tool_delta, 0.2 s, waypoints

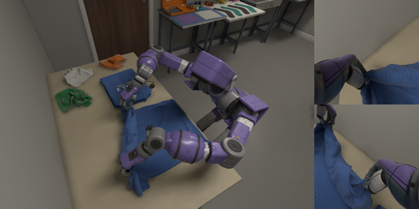R -147 755 689, -7 100 -4, -82 -9 -56, 0, tips 15 46 121, 19 58 125, 5 59 126, -13 53 122. L -108 765 341, -8 100 -3, 93 9 35, 0, tips 14 -45 121, 16 -60 125, 3 -57 124, -13 -54 122. Base. Camera 1697, 1 73 69, 100 -2 0

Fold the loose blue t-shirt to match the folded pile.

R501503490496500501500t504526486i500479490m500487494r500500500 L495508487504500497500t505472484i504524490m501508496r500500500
